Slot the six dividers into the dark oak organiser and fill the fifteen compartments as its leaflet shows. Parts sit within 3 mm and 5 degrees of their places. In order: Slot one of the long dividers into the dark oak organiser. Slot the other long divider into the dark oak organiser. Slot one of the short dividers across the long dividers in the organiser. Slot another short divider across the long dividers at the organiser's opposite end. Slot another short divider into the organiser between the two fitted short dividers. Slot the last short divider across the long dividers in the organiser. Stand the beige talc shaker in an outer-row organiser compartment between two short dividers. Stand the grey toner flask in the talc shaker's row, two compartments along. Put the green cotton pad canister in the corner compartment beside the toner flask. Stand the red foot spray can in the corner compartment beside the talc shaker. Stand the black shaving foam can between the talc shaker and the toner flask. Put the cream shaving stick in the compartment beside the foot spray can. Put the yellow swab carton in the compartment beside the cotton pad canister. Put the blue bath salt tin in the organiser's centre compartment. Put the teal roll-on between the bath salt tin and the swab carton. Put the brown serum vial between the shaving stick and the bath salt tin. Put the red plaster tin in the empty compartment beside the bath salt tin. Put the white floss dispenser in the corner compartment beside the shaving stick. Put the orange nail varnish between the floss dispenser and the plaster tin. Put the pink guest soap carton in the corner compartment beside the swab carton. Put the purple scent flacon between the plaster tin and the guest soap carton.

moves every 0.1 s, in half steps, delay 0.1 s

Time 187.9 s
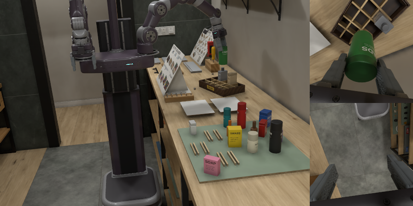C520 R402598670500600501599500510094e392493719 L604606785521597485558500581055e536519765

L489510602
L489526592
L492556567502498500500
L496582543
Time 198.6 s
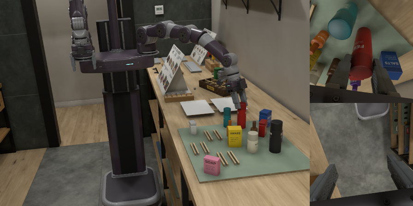C520 R402598669500600501599500510094e392493719 L596644620521593471581500558039e539563682

hold
L500470508500500500504
L501442518
L506422542
L508422566
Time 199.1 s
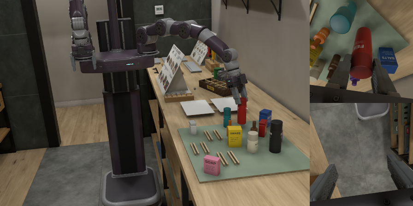C520 R402598669500600501599500510094e392493719 L597635624521593470581500558039e539552685

L511428581500498500500
L515444589
L516468597502498502500
L517486603502498502500
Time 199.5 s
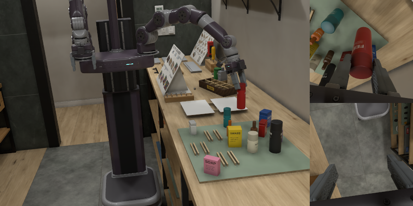C520 R402598670500600501599500510094e392493719 L600624642522593470581500559039e540536696

L518496606
L519496610502498500500
L519496610502496500500
L519496610
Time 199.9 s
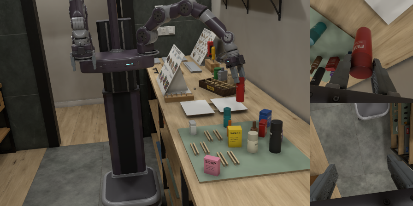C520 R402598669500600501599500510094e392493719 L604624664522593471580499560039e542529708

L516496609500498502500
L519496610
L519498610502498500500
L519498610502496500500
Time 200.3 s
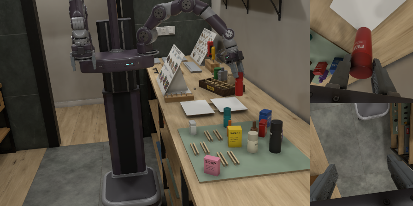C520 R402598670500600501599500510094e392493719 L609624687522593472579500561039e544527720

L518498608
L518496608500496500500
L518496608
L518498608
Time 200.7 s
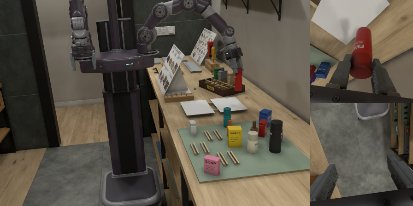C520 R402598670500600501599500510094e392493719 L613624710522593472578500563039e546526732

L520498606502498500500
L520498608
L518498608502498500500
L518498606500496500500
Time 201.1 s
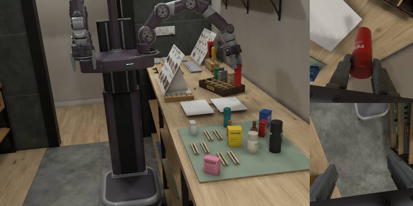C520 R402598670500600501599500510094e392493719 L617624732522594473577500563039e549529744

L520496606
L520500604
L516512597
L514526583502498498500
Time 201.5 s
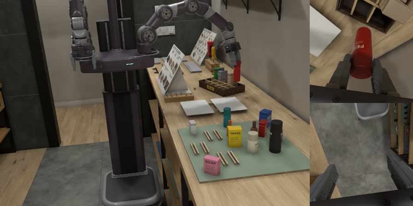C520 R402598670500600501599500510094e392493719 L621625754522594473577500564039e551535756

L511532557
L504532532
L500518512
L498504500
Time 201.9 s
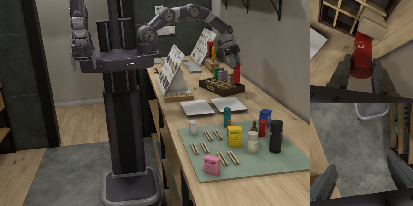C520 R402598670500600501599500510094e392493719 L623632763523594473576500565039e553542761

hold
hold
hold
hold
L500498498
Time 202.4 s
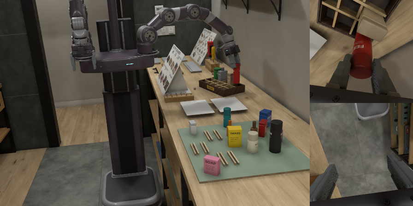C520 R402598670500600501599500510094e392493719 L623631763523594474576499565039e553542761

L499498496
hold
hold
hold
L498510498
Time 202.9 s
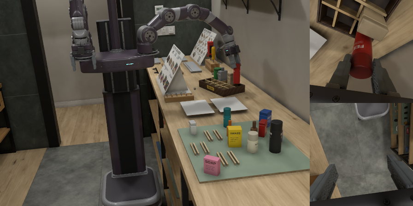C520 R402598670500600501599500510094e392493719 L623632763523594474576499565039e553542760

L497524496498500498500
L497534496
L498536498
L496536501
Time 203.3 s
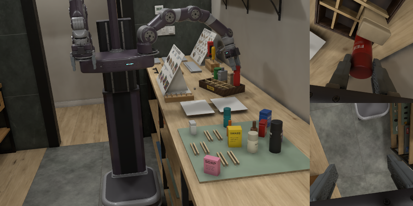C520 R402598670500600501599500510094e392493719 L623637762524593473576500565039e554547761

L496532501
L498526498
L498518498
hold
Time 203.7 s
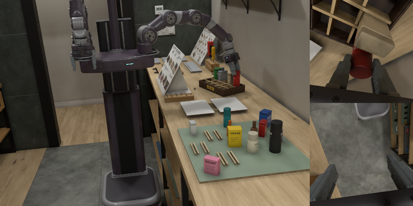C520 R402598670500600501599500510094e392493719 L623644762524593473576500565039e555551761

hold
hold
hold
L500498500502498498500
hold
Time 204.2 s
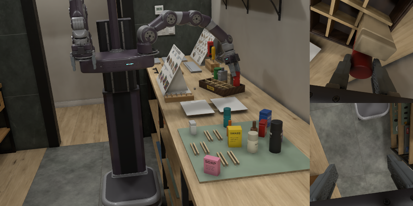C520 R402598670500600501599500510094e392493719 L623645762524593473576499565039e555551761

hold
L498498500500500498500
hold
hold
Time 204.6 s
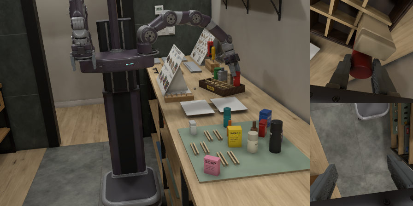C520 R402598670500600501599500510094e392493719 L623645763525593473575498566039e555551761

hold
L500500498500500500526
hold
hold
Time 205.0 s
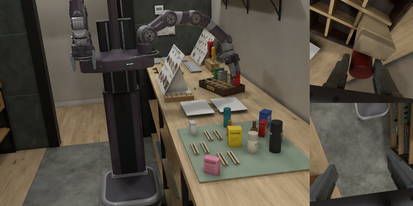C520 R402598670500600501599500510094e392493719 L623645763525593473575499566065e555551761

hold
hold
hold
L503478493
L513460483
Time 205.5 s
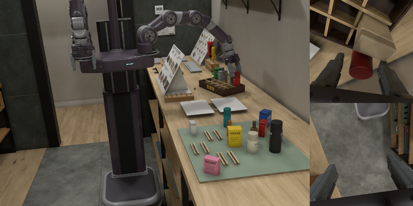C520 R402598670500600501599500510094e392493719 L624644762525593473575499566065e555550761

L531460458
L542472433
L532486411
L510498400
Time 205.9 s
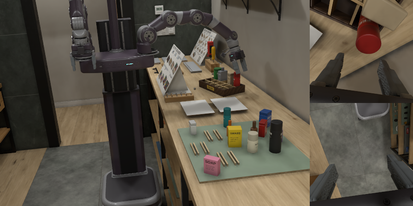C520 R402598670500600501600500510094e392493719 L631638749525593473575499566065e558550753

L479502400
L454504407
L442510417
Re500502500 L442520430e489472461
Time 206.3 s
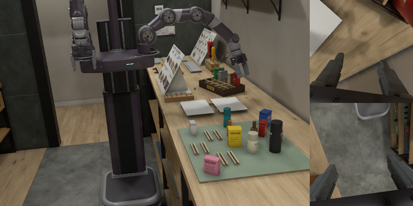C520 R402598670500600501599500510094e392493719 L624640729526593473575498566065e555543742

L456526451
L474528472
L488518488
hold
